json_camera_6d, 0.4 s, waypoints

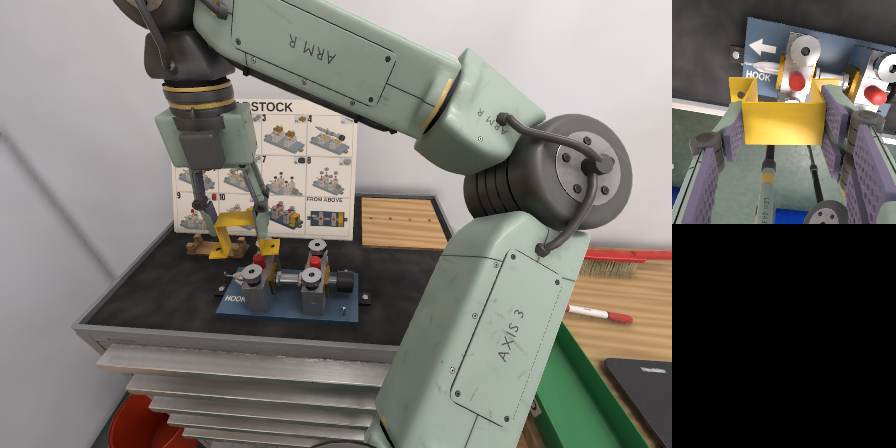R -137 -4 359, 0 79 61, 99 -7 9, 53. Base. Camera 1347, 0 -80 -61
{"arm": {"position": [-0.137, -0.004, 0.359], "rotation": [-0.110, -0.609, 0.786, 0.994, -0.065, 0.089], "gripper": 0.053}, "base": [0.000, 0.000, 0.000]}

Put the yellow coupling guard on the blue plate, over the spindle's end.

{"arm": {"position": [-0.093, -0.005, 0.357], "rotation": [0.387, -0.560, 0.732, 0.922, 0.231, -0.311], "gripper": 0.044}, "base": [0.000, 0.000, 0.000]}
